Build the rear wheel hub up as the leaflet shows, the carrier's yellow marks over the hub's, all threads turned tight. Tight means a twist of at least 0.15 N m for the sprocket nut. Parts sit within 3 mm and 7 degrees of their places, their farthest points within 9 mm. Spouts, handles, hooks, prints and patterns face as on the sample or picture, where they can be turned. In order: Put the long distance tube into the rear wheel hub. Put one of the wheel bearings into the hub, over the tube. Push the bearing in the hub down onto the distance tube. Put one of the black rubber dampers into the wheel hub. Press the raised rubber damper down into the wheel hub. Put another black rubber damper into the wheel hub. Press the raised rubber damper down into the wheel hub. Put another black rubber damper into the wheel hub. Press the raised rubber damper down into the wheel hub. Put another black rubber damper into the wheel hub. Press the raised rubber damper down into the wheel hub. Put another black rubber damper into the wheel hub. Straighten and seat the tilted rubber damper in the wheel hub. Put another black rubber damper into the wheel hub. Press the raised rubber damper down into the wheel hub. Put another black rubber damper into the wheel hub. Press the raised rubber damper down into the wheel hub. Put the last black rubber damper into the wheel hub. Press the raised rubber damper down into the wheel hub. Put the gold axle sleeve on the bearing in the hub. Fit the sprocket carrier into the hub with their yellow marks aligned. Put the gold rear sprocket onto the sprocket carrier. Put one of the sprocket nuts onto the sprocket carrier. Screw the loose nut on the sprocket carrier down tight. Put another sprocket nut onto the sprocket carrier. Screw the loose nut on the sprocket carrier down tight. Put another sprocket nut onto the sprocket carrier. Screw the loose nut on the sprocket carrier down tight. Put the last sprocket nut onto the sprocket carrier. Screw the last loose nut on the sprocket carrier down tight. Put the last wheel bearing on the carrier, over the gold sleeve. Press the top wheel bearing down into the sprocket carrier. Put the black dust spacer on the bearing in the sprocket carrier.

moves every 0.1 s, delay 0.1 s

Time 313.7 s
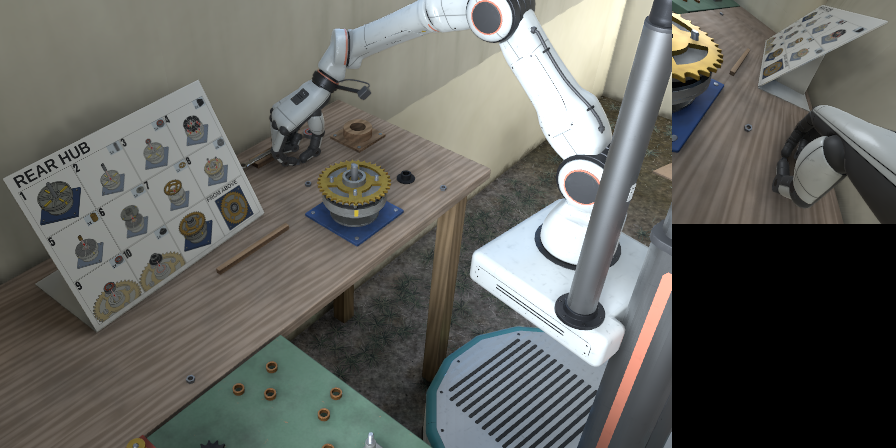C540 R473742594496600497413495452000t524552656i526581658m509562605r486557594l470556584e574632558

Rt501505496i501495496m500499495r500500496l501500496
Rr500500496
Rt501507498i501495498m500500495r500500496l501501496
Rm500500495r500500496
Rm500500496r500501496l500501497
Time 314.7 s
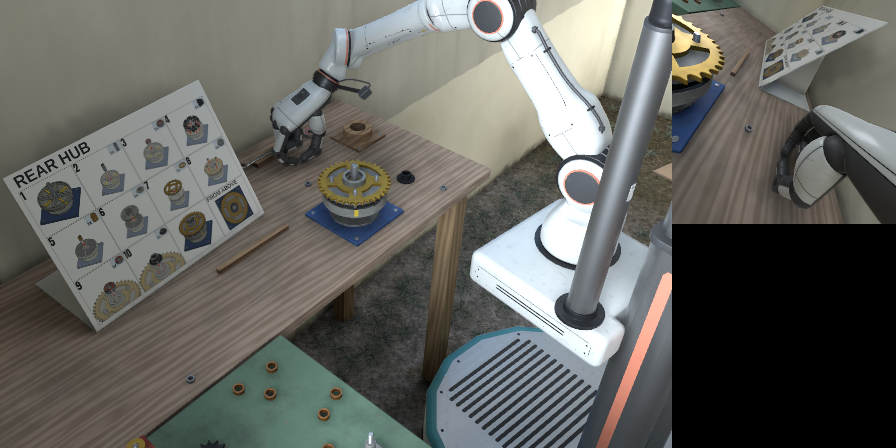C540 R475740593496600497412495452000t525552655i526581657m509561592r486558582l469558574e576629555

R524474472500508500500m500502498r500502498l500501499
R527472468500509500500
R529471466500508500500
R529471466500508499500
R529471467499508499500
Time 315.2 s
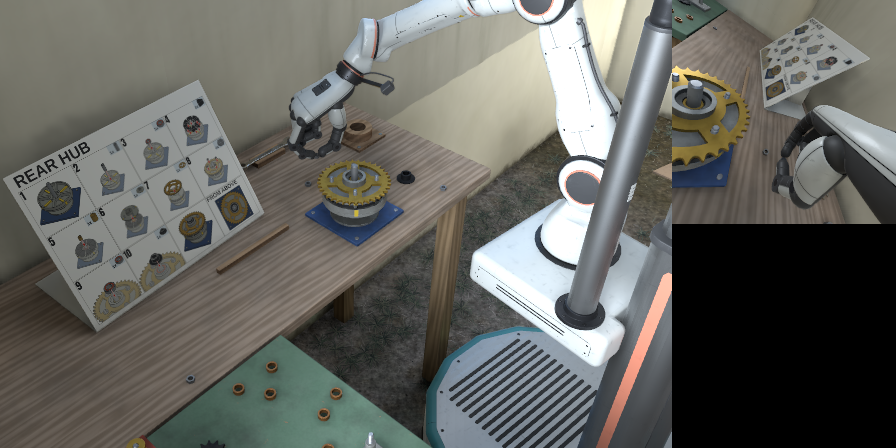C540 R486727579494600498407494465000t525552655i526581657m509564589r486560580l469560573e592616541

R528473467499508499500
R526476469499508499500
R524479472499507499500
R520485477499505499500
R515493483500504499500
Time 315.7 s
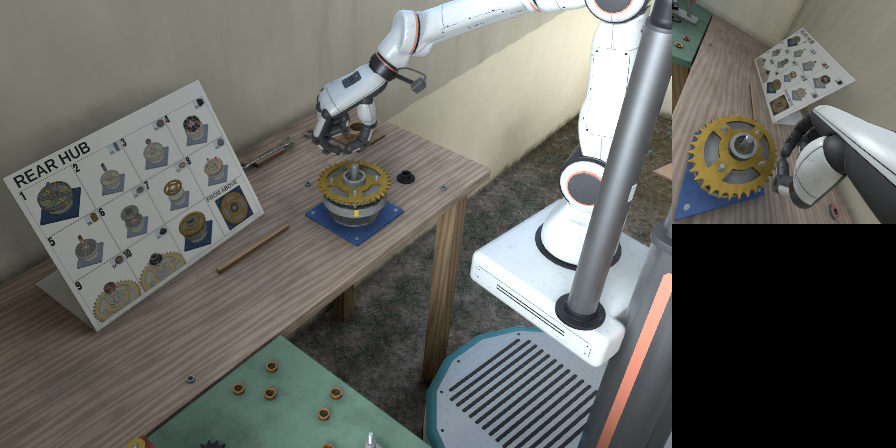C540 R502713561494600499402494481000t525552655i526581657m509564589r486560580l469560573e618608520

R510500489500502499500
R505502495
hold
hold
hold
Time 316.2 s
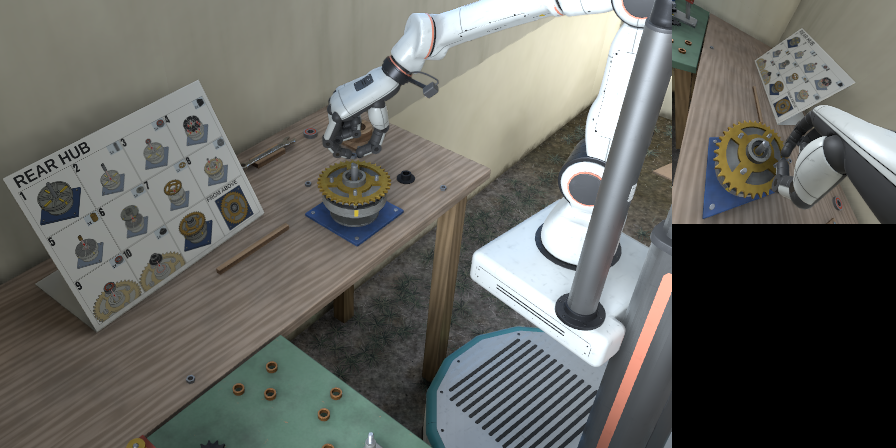C540 R506713557495600499401495484000t525552655i526581657m509564589r486560580l469560573e621608518

hold
R501503500
R500506499
R500507499
R500507500
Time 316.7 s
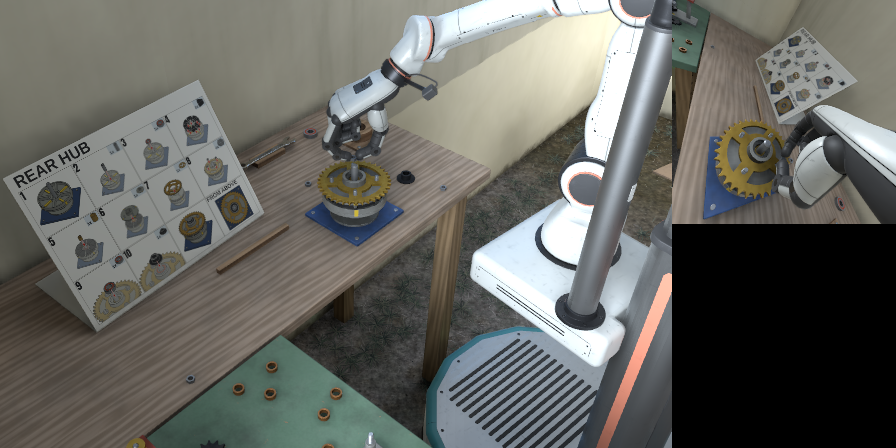C540 R505715556495600499401495484000t525552655i526581657m509564589r486560580l469560573e620608518

R501505500
R500503500
R500501500
hold
R501500499
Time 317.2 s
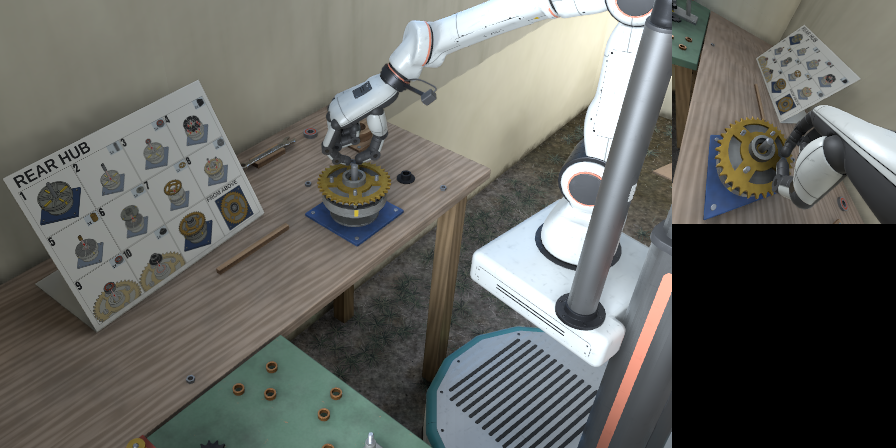C540 R505717556495600499401495484000t525552655i526581657m509564589r486560580l469560573e619608519

R502501499
hold
R502500501
R501500502
R500500502
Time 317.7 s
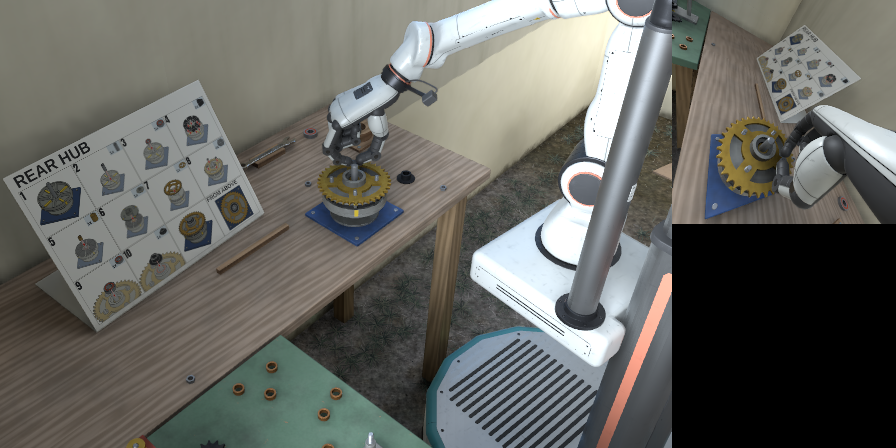C540 R506717556495600499402495484000t525552655i526581657m509564589r486560580l469560573e619608519

R499500500
hold
R500499499
R501499499
R501500499
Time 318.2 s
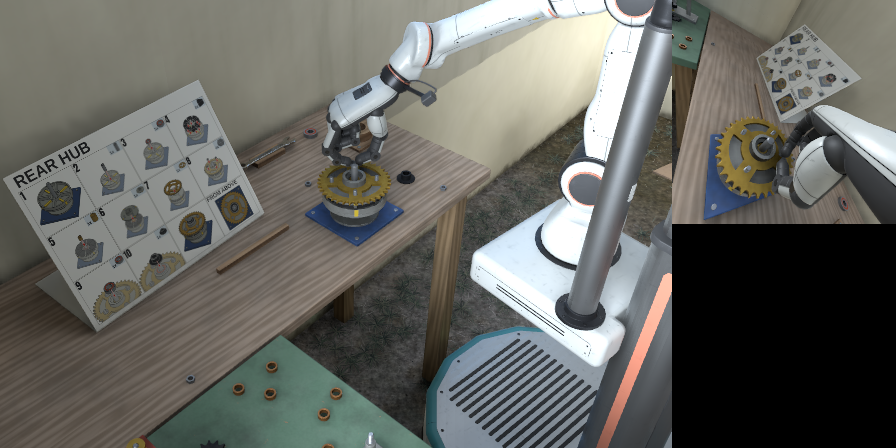C540 R505717556495600499401495484000t524552655i526580657m509564589r486560580l469560573e619608519

R501501500
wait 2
R501500500
hold
Rt501505497i500496498r500501499
Rt500502499i500499499
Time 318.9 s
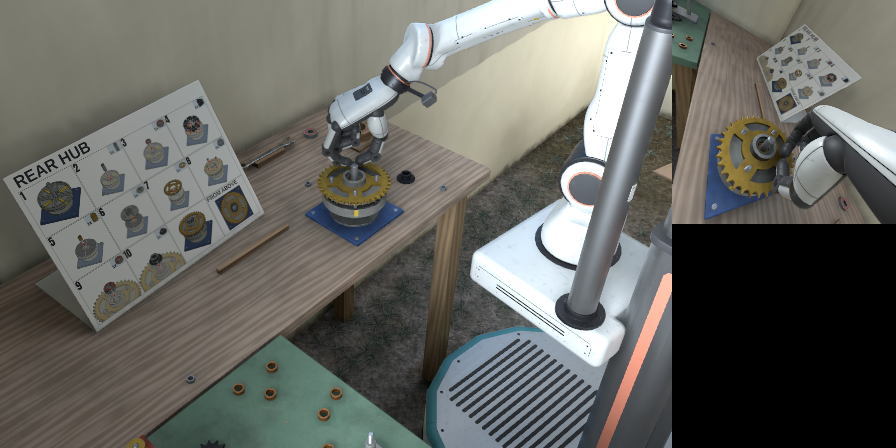C540 R505718556495600499402495484000t524552655i526580657m509564589r486560580l469560573e619608519

Rt500499500i500501500r500499500
Rt500498500r500499500
Rt500497500i500502500
Ri499503500m500499506r500499505l501497503
Rm500498510l500498504
Rm500498511r500496506l501497508
R501499501m500500507r500499508
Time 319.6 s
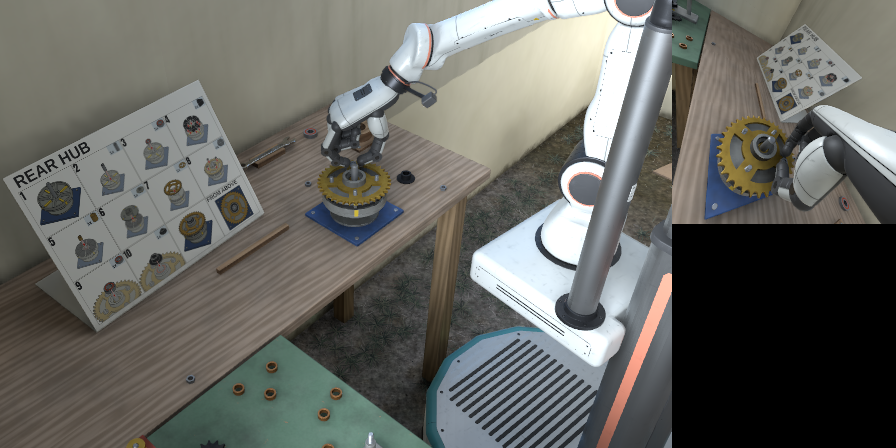C540 R505718556495600499401495484003t524549655i525584657m509562597r486558584l469557576e619608519

R501501505m499500506l500500504
R500503509499500501500t500501500m499500503r499501505l500500503
R500504510m500500503
R501503510500500501500m500501502r500500502l501500502
R501501506l501500502
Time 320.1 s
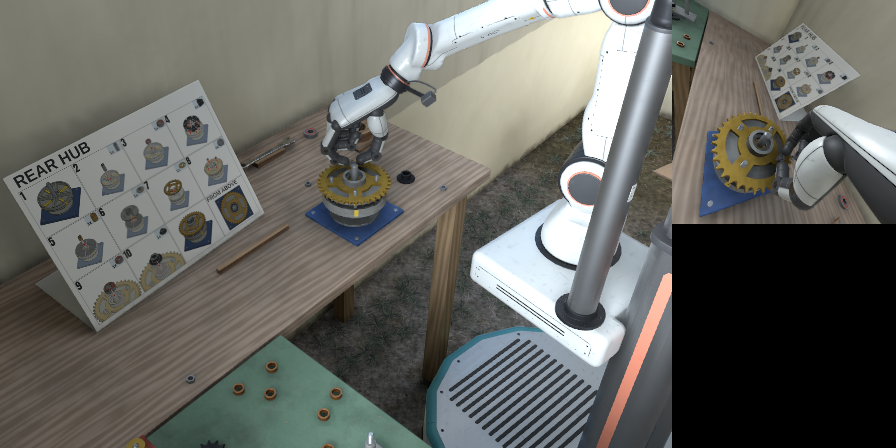C540 R505719560494600498402494484002t524549655i525584657m509561604r486557593l469556583e616608521

Rr500500501
hold
hold
R497500499
R493500496
R496499486t500500499
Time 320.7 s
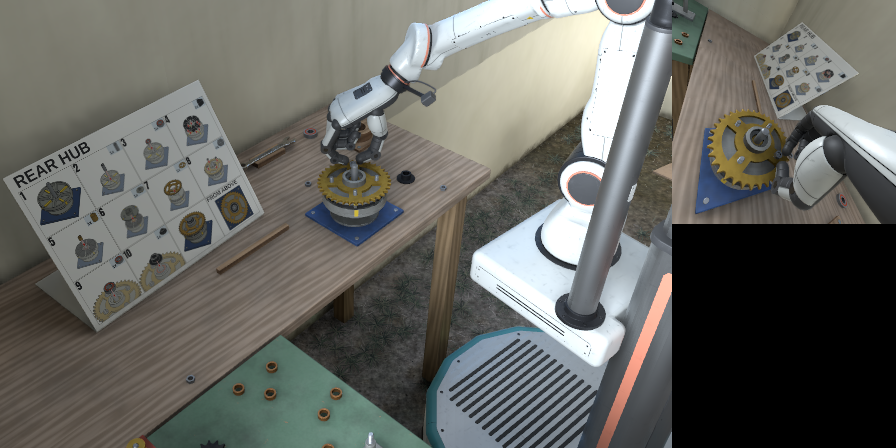C540 R504720561494600498402493484002t524550655i525584657m509562605r486557594l470556585e615608522

R503499477
R510500482
R512500495t504504499
R508500514t501501500i501500500
R500500523m499500500
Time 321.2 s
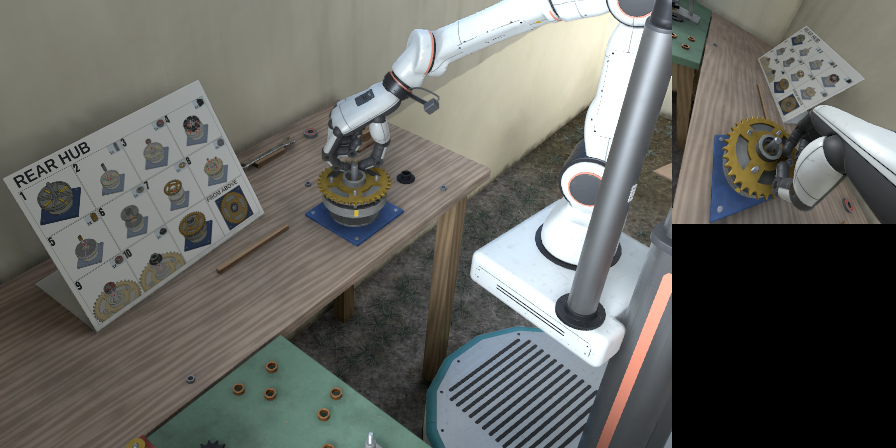C540 R507720555493600499402493484003t525549654i525585657m509562605r486557594l470556585e619608519

R492499518i500499499m500500501
R488498504i499497498
R493498487i499499499
R501499477i500499500
R510500481
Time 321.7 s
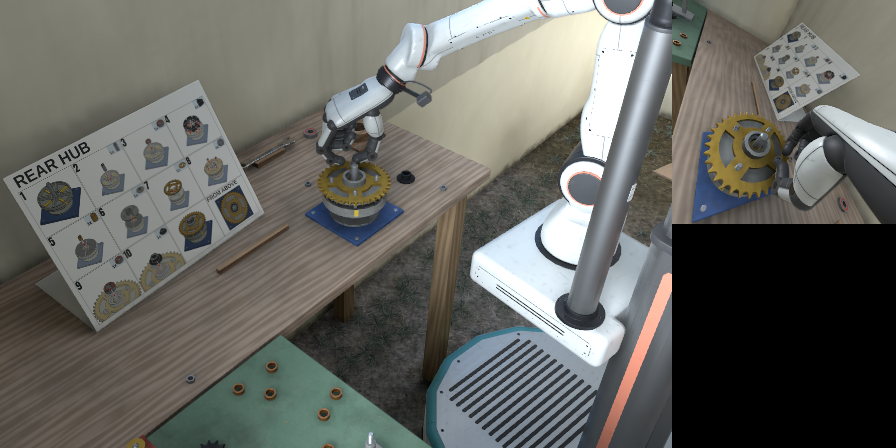C540 R503719558494600498402494483006t521546655i525585656m509562606r486557594l470556585e617608520

R513500495t504505499
R509500514
R501499523t500501500
R492499518t499500500
R487498503m500500499
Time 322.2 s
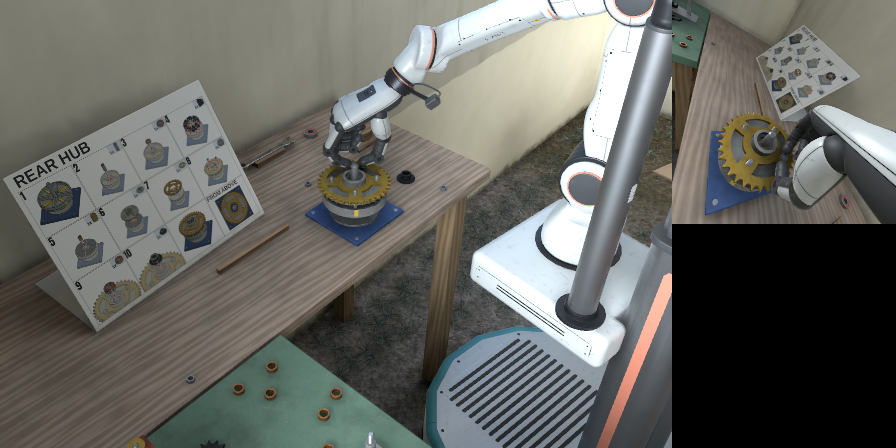C540 R506719560493600498402493483002t525550655i525585657m509562606r486557594l470556585e617608521

R491498486
R501498477
R511499482
R515501494t506505499
R510501513
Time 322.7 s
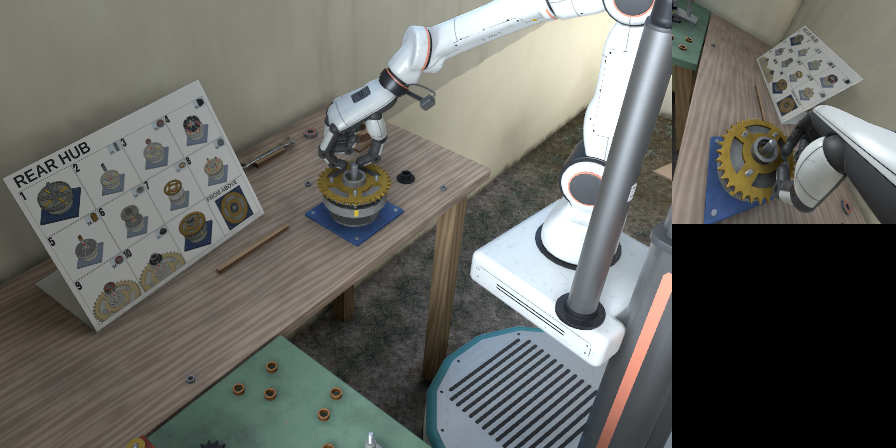C540 R505719554494600498402493483003t523548655i526584657m509562605r486557594l470556585e620608518

R501500524t501500500
R491500519
R486499503t499500500
R491498486
R501498476
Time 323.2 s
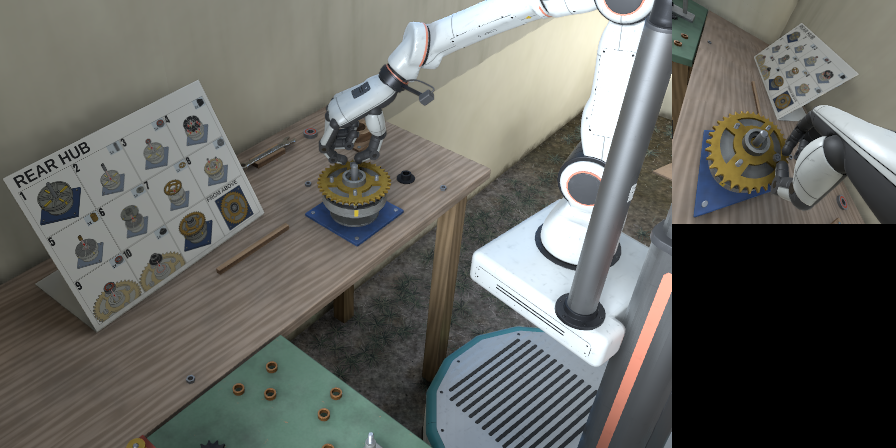C540 R503719560494600498402493483003t525549655i526584657m509562605r486557594l470556585e615608522

R511500481
R516501494t507506498
R510501513t503503499
R501499523t501500500
R491500519t499499500
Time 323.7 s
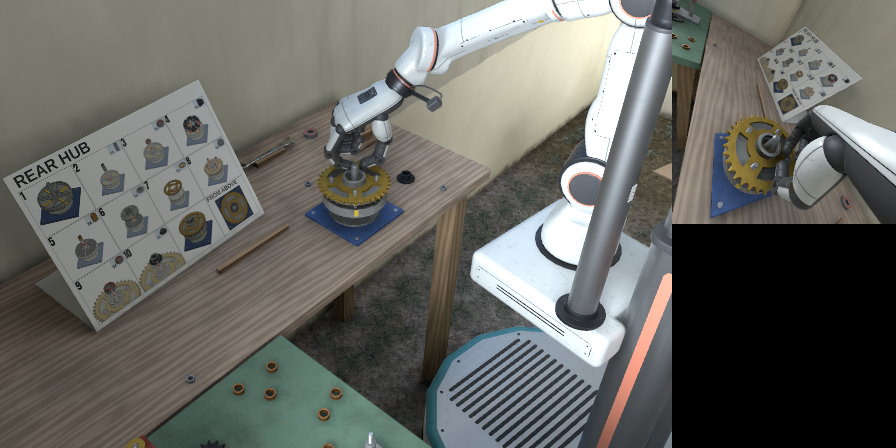C540 R507719557493600498402493483003t526550654i525586657m509562605r486557594l470556585e618608520

R486500503
R490499486t499500500
R501498477
R512500481
R516500494t507506498
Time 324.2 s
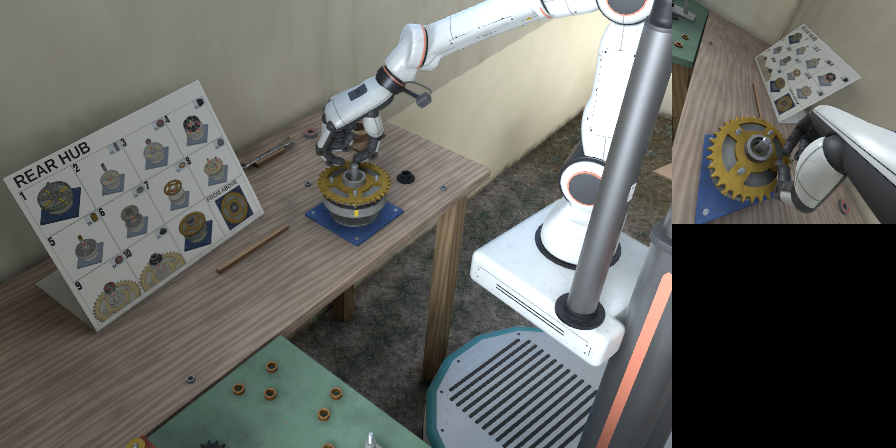C540 R504719555494600498402494483007t521545656i526584657m509562605r486557594l470556585e619608519

R510501513t503503499
R501500523t500501500
R491500519
R486499503t499499500
R491499486
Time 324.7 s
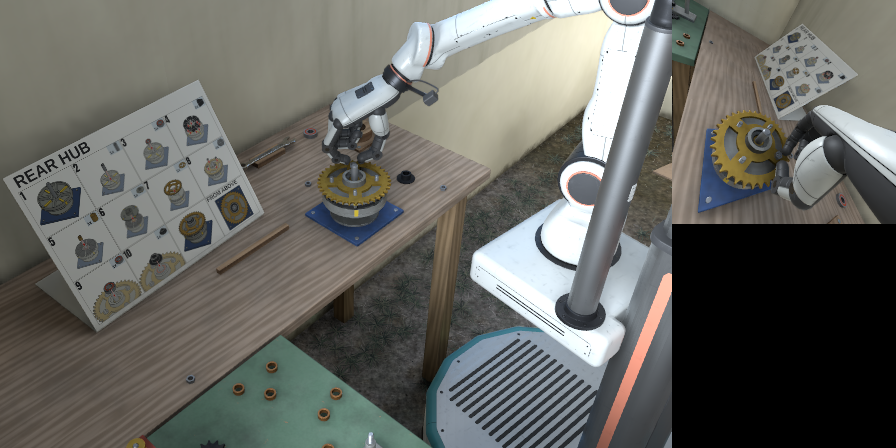C540 R504719561494600498402493483002t525550655i526584657m509562605r486557594l470556585e615608522

R501499476
R511500480t504503499
R516500494t506506499
R511501513
R501500524t500501500
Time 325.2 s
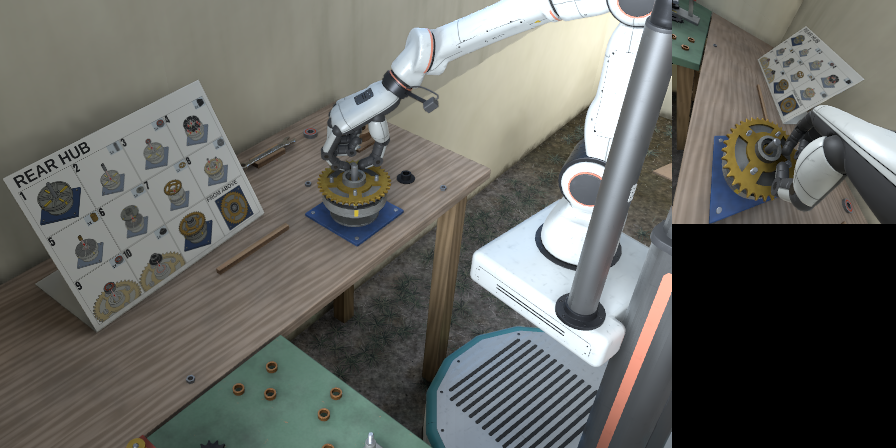C540 R507719555493600498402493484003t525549655i526585657m509562605r486557594l470556585e620608519

R490500519
R486499503t499499500
R491498486
R501499477
R511500481t504503499
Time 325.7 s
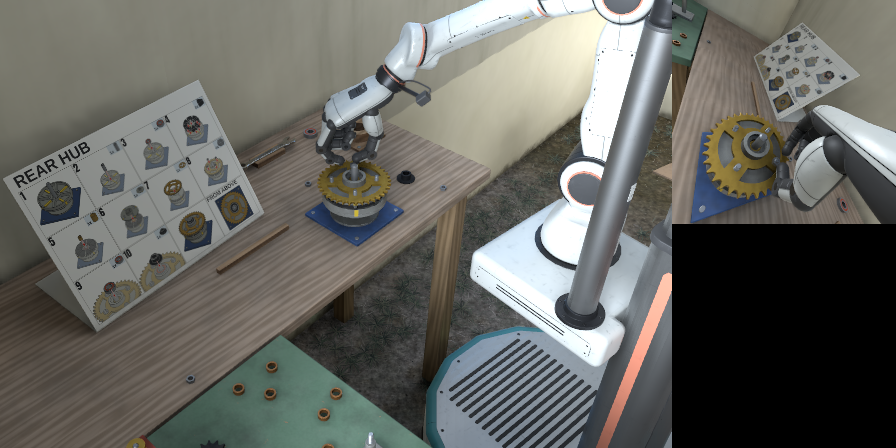C540 R502719559494600498402494483006t520546656i526584657m509562605r486557594l470556585e616608521

R516501494t506506498
R511501513
R502500523t500501500
R491499518
R485499503
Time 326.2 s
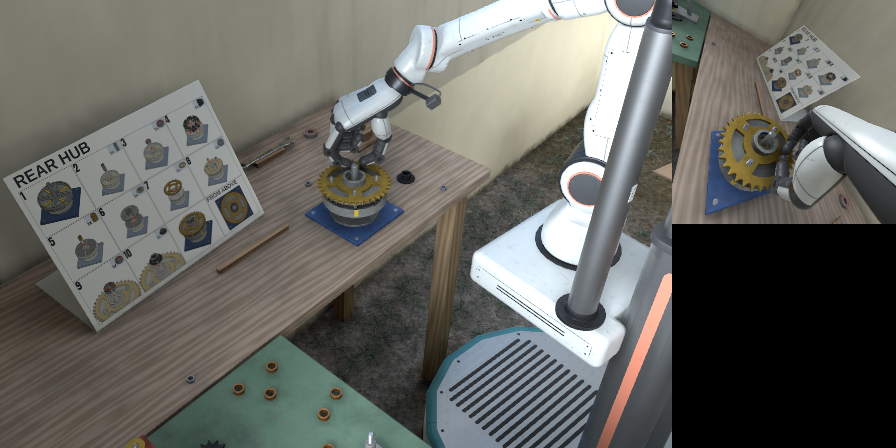C540 R506719560493600498402493483002t525550654i525585657m509562605r486557594l470556585e617608521

R490499486
R501499477
R512500481
R516501493t507505498
R511501512t503503499
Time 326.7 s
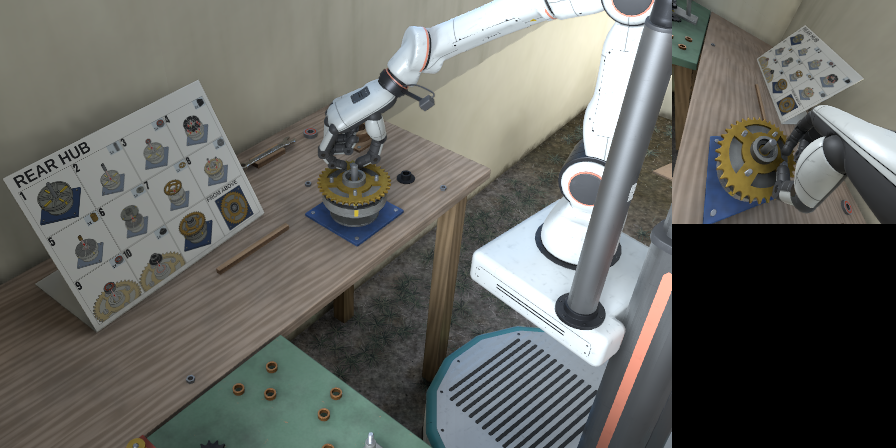C540 R506719554494600498402493483003t524548655i526584657m509562605r486557594l470556585e620608518

R501499523t501501500
R490499519t499500500
R485500504
R491499486
R502499476
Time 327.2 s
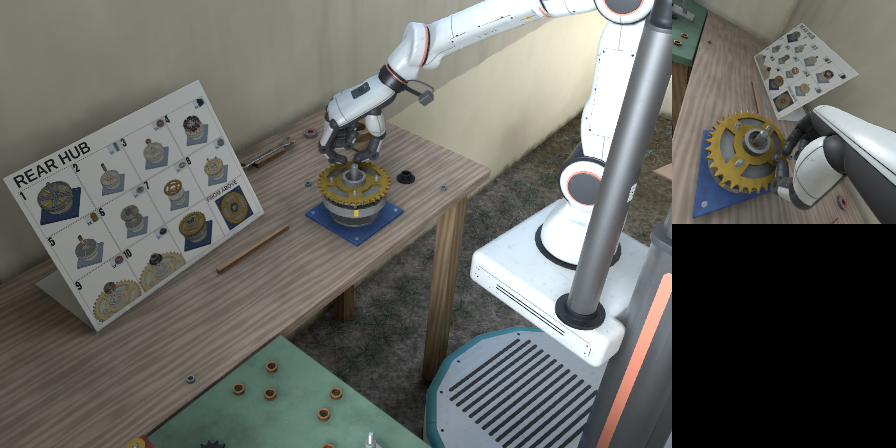C540 R502719560494600498402494483004t523548655i526584657m509562605r486557594l470556585e615608521

R512500481t505503499
R516500494t507506498
R510500513t502503499
R501500524t500501500
R490500519t499499500
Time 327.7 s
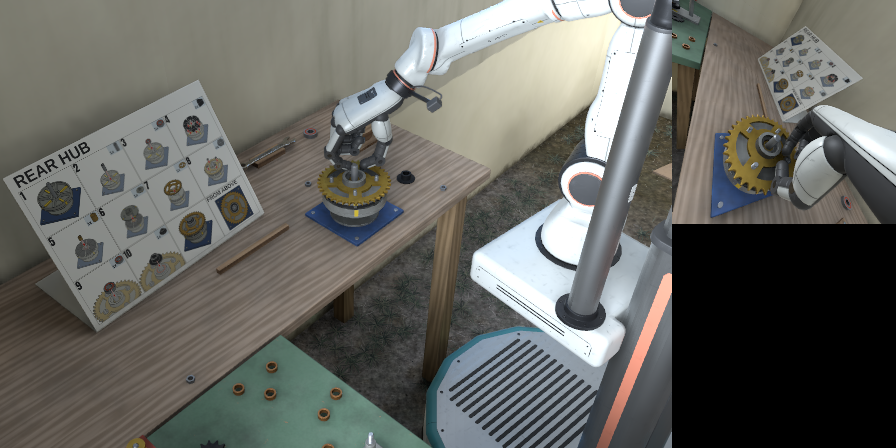C540 R507719557493600498402493483003t525550654i525586657m509562605r486557594l470556585e618608520

R486499503
R491499486
R501499477
R511500481t504504500
R516500494t505506499
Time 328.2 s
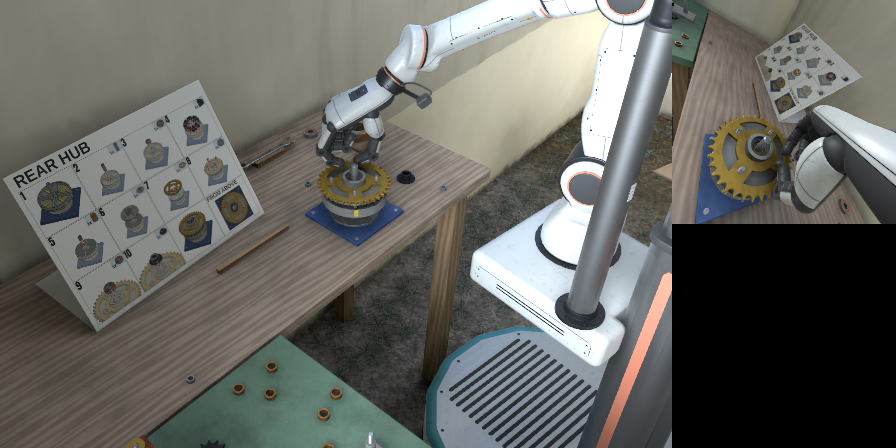C540 R504719555494600498402494483007t522545655i526584657m509562605r486557594l470556585e619608519

R511501513
R502500524
R499500521t500499500
Rt499499500
hold
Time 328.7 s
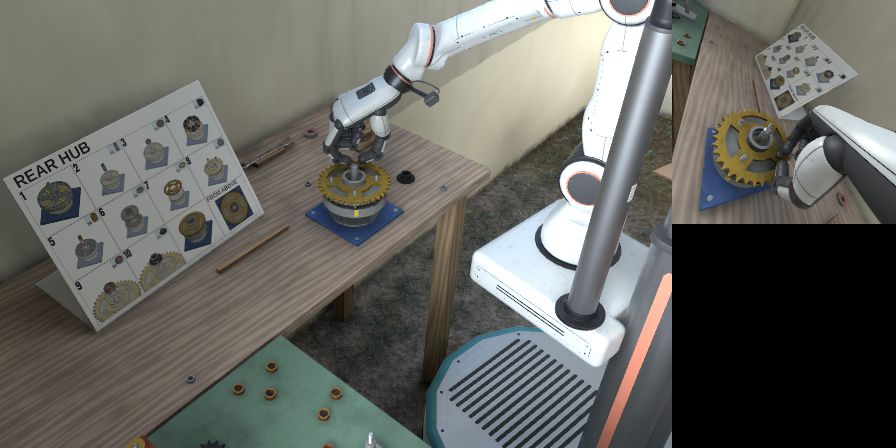C540 R506719561493600498402493483002t525550655i526584657m509562605r486557594l470556585e617608521

hold
R492499499
R485499495
R490499485
R501499477
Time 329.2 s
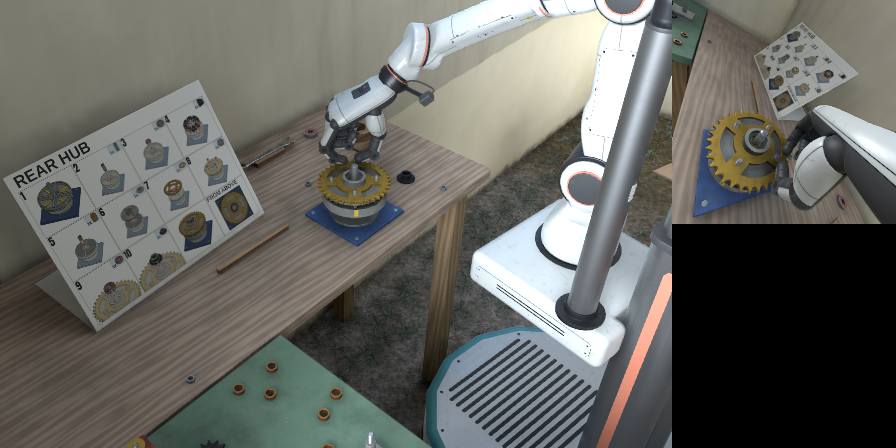C540 R502719560494600498402494483005t523547655i526584657m509562605r486557594l470556585e616608521

R511500481
R516500495t506506498
R511501514
R501500524t501501500
R491500519t499500500
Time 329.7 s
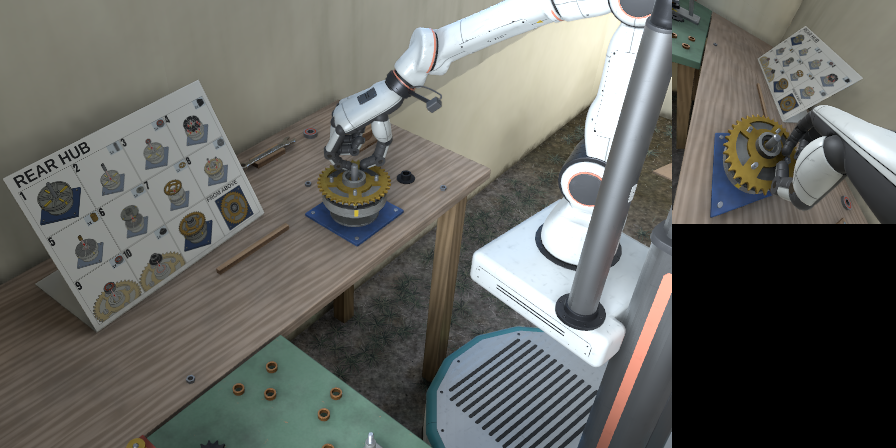C540 R507719557493600498402493483003t526550654i525586657m509562605r486557594l470556585e618608520

R486499503
R491499486
R501499477
R511500481
R515500494t506506499
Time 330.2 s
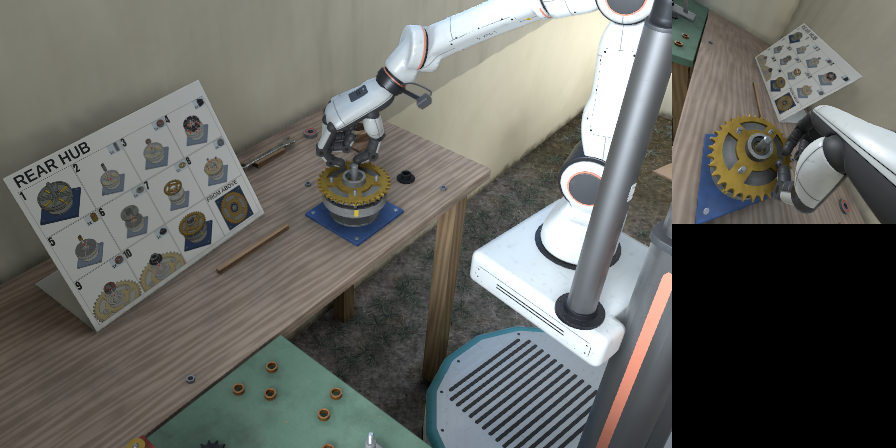C540 R504719555494600498402494483007t521545655i526584657m509562605r486557594l470556585e619608519

R511501513
R501500523t500501500
R490500520t499499500
R486500505
R491499486
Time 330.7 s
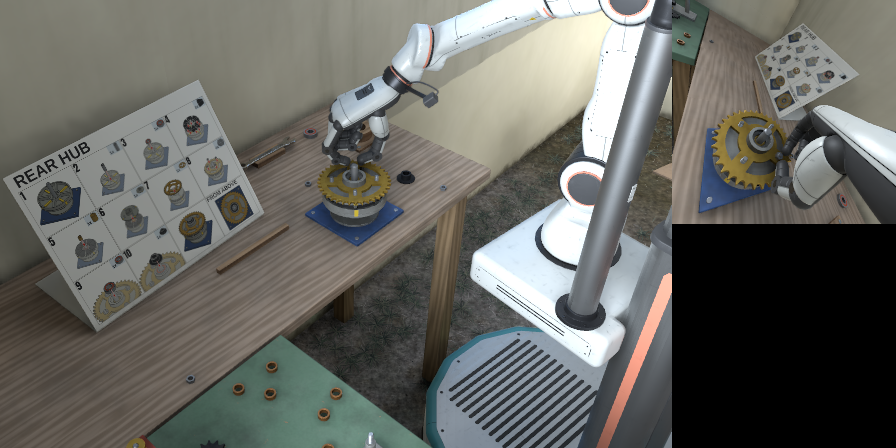C540 R505720560493600498402493483002t525550655i526585657m509562605r486557594l470556585e616608521

R501498476
R511500481t504504499
R516501494t506507498
R511501514t502503499
R501500524
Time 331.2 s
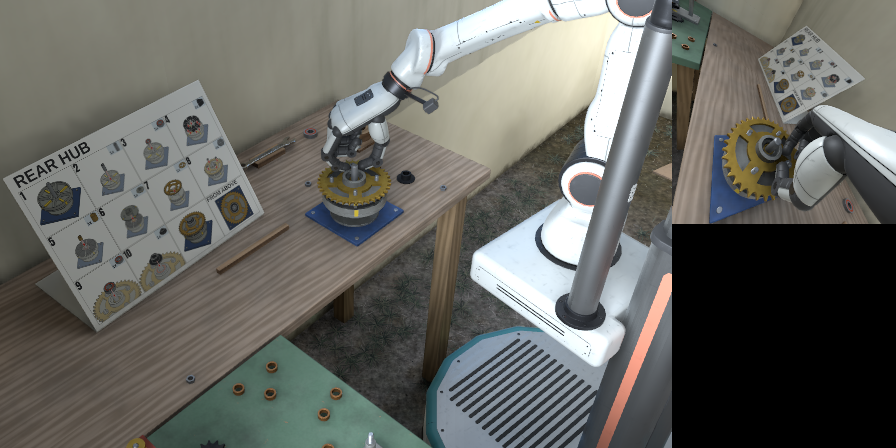C540 R507720555493600499402493483002t525550654i526585657m509562605r486557594l470556585e620608519

R490500519t500499500
R486500503t499499500
R491498486
R501499476
R511500481t504504499
